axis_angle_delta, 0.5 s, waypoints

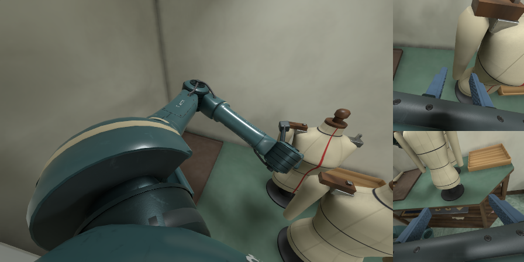R 320 -315 977, 57 71 -42, 75 -66 -9, 110. L 515 241 1009, 75 34 -57, 41 -91 0, 43. Base. Head 61 37. Camera 72 76 1373, 39 70 -60, 87 -49 0

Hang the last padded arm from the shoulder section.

right position: 0.0 0.0 0.0
left position: -3.9 -0.5 3.3; rotation: -0.66 -0.07 0.75 16.3; gripper: 7.2
base: 0.0 0.1 0.0
head: -0.7 -0.6
